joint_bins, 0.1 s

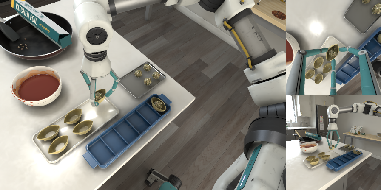R joints 120 21 -113 87 -65 79 58, 534 9 76, 0 0 -100, -100 -2 0, 44, tips 0 -28 199, 25 15 199, -25 15 199. Torso joints 299. Base. Camera 235 261 656, 27 -51 -81, -77 -62 14

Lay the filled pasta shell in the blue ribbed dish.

128 133 130 136 126 129 117 43 128 128 128 128 128 128 128 128 128 128 128 128 128
